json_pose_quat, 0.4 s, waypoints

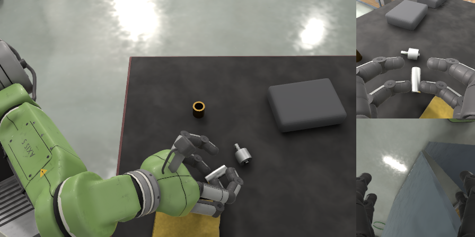R 500 -629 162, 0 0 -100, 0 100 0, 126, tips 18 -74 147, 18 74 147, -18 74 147, -18 -74 147. L 683 478 38, -2 86 -51, 100 3 1, 29, tips 18 22 131, 18 -23 131, -18 -13 128, -18 14 128. Camera 884 293 590, -48 27 -84, 52 86 -2
{"right": {"position": [0.500, -0.629, 0.162], "rotation": [0.001, 0.000, -1.000, -0.001], "gripper": 0.126, "thumb": [0.018, -0.074, 0.147], "index": [0.018, 0.074, 0.147], "middle": [-0.018, 0.074, 0.147], "ring": [-0.018, -0.074, 0.147]}, "left": {"position": [0.683, 0.478, 0.038], "rotation": [0.352, -0.603, -0.627, -0.346], "gripper": 0.029, "thumb": [0.018, 0.022, 0.131], "index": [0.018, -0.023, 0.131], "middle": [-0.018, -0.013, 0.128], "ring": [-0.018, 0.014, 0.128]}}

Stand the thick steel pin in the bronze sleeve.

{"right": {"position": [0.499, -0.629, 0.162], "rotation": [0.001, 0.000, -1.000, 0.000]}, "left": {"position": [0.642, 0.496, 0.069], "rotation": [0.196, -0.609, -0.705, -0.305], "middle": [-0.018, -0.004, 0.122], "ring": [-0.018, 0.004, 0.122]}}
